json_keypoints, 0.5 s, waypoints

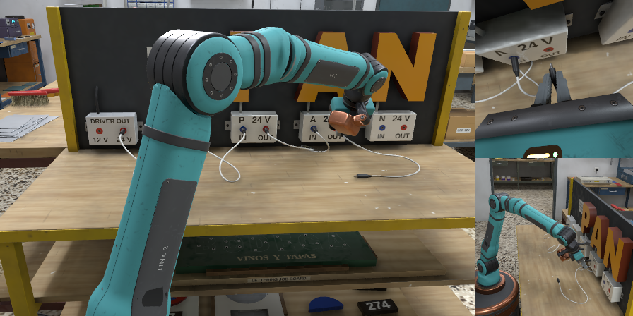R 459 -734 85, 51 -17 -84, -30 -95 0, 11. Camera -458 -14 440, 86 -36 -37, -38 -92 1
{"arm": {"points": [397.5, -713.7, 186.1, 463.7, -719.0, 84.9, 454.3, -748.5, 85.0]}}

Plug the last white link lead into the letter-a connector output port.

{"arm": {"points": [402.3, -714.9, 185.3, 467.8, -725.7, 84.8, 461.4, -745.1, 84.8]}}
